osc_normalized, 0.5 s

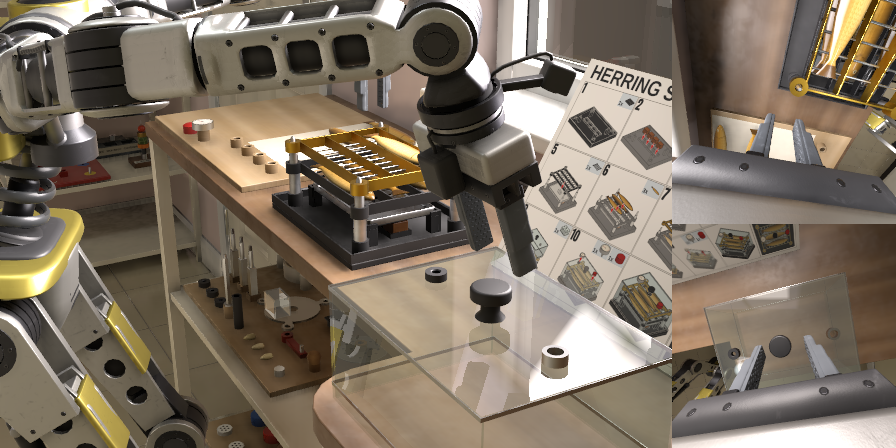R 536 -537 203, 28 12 -95, 39 -92 0, 55. L 486 222 143, -1 2 -100, -92 -40 0, 27. Base. Camera 365 -1313 539, 3 93 -37, 100 -5 -3

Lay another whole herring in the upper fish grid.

[0.000, 0.000, 0.000, 0.000, 0.000, 0.000, 0.00, 0.004, 0.626, -0.244, -0.132, -0.062, -0.002, 0.52, 0.000, 0.000, 0.000]
